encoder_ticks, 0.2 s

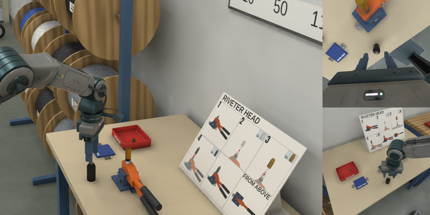R joints 26 40 39 89 -27 61 -107, 617 2 947, 0 0 -100, -80 -60 0, 48. Torso joints 486. Camera -161 -1103 1703, 64 66 -40, 73 -68 6
2343,2500,2494,3063,1738,2743,832,48,486

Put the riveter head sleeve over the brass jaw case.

2363,2515,2529,3066,1707,2747,685,48,486
